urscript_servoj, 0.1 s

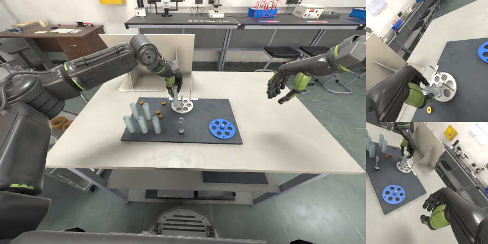R joints 85 69 -52 113 93 -86 14, 438 -278 1029, 1 0 -100, 86 51 0, 16, tips 15 31 124, 22 62 125, 4 62 125, -13 62 121, -28 65 109. L joints 94 31 -82 87 80 -65 22, 571 56 941, -1 0 -100, -80 60 1, 9, tips 15 -30 124, 15 -64 125, 7 -45 63, -10 -43 56, -22 -42 51. Torso joints 308. Base. Head 2 48. Camera 101 2 1274, 67 3 -74, 4 -100 0
servoj([1.4855, 1.2038, -0.8991, 1.9690, 1.6181, -1.4950, 0.2416]) # right
rq_move(212) # right
set_thumb([0.015, 0.031, 0.124]) # right
set_index([0.022, 0.062, 0.125]) # right
set_middle([0.004, 0.062, 0.125]) # right
set_ring([-0.013, 0.062, 0.121]) # right
set_little([-0.028, 0.065, 0.109]) # right
servoj([1.6396, 0.5343, -1.4396, 1.5228, 1.3955, -1.1361, 0.3844]) # left
rq_move(230) # left
set_thumb([0.015, -0.030, 0.124]) # left
set_index([0.015, -0.064, 0.125]) # left
set_middle([0.007, -0.045, 0.063]) # left
set_ring([-0.010, -0.043, 0.056]) # left
set_little([-0.022, -0.042, 0.051]) # left
set_torso([0.308])
set_base([0.000, 0.000, 0.0000])
set_head([0.0410, 0.8383])

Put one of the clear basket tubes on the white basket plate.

set_thumb([0.015, 0.030, 0.124]) # right
set_middle([0.004, 0.063, 0.125]) # right
rq_move(226) # left
set_thumb([0.015, -0.028, 0.124]) # left
set_index([0.015, -0.066, 0.125]) # left
set_ring([-0.010, -0.042, 0.056]) # left
set_base([0.000, 0.000, -0.0002])
